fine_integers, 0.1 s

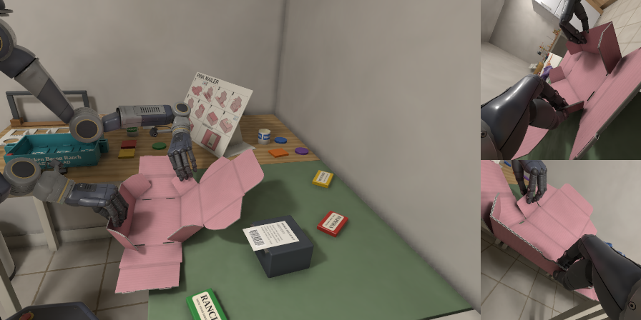R 371 17 49, 36 5 -93, 92 12 37, 0, tips 15 37 124, 21 50 126, 4 50 125, -13 48 121, -28 49 110. L 533 195 64, 25 -41 -88, 24 90 -36, 0, tips 15 -38 124, 22 -50 126, 4 -52 125, -12 -53 121, -28 -49 109. Base. Camera 579 -648 554, 14 88 -45, 99 -14 4
37107,1746,4904,18963,21492,4074,0,1477,3738,12383,2061,5007,12555,409,4987,12473,-1264,4811,12123,-2785,4868,10955,53252,19498,6418,2632,27736,-5789,0,1503,-3830,12390,2162,-5003,12557,446,-5239,12461,-1226,-5316,12118,-2800,-4912,10937,0,0,0

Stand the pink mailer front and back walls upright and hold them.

37119,1753,4891,18975,21493,4056,0,1668,6437,11186,1913,3109,11663,452,4580,12253,-1146,4393,11934,-2779,4864,10955,53263,19491,6346,2630,27747,-5768,0,2002,-6923,10890,1898,-2936,11530,449,-4538,12059,-1144,-4910,11911,-2794,-4908,10937,-1,0,0
